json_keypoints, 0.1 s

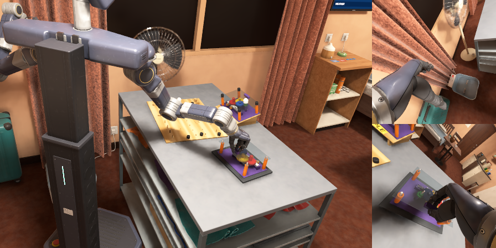R 214 -644 98, 2 -5 -100, 70 -71 5, 8, tips 15 33 124, 26 55 126, 6 56 126, -10 43 56, -22 42 51. L 367 494 325, 0 0 -100, -100 0 0, 96, tips 15 12 123, 21 -106 124, 4 -106 125, -13 -107 122, -28 -104 102. Base. Camera -1013 -669 924, 84 19 -52, 28 -96 10
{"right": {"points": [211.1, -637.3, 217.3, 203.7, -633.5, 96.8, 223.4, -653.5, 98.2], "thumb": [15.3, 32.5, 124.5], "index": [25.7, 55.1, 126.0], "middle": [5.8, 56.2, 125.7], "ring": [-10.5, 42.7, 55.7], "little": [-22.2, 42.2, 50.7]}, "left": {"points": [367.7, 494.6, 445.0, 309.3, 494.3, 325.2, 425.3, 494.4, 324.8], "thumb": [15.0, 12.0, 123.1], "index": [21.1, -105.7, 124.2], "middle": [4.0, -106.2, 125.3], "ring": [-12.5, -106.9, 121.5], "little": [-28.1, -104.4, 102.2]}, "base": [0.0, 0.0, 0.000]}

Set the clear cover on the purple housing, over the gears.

{"right": {"points": [211.0, -636.6, 213.9, 206.7, -635.9, 93.6, 220.7, -650.1, 94.7], "thumb": [19.4, 59.0, 114.0], "index": [20.4, 40.0, 120.1], "middle": [5.2, 45.0, 119.9], "ring": [-10.7, 42.9, 55.3], "little": [-21.7, 41.8, 51.1]}, "left": {"points": [367.4, 494.6, 445.0, 309.2, 494.4, 325.1, 425.2, 494.4, 324.9]}}
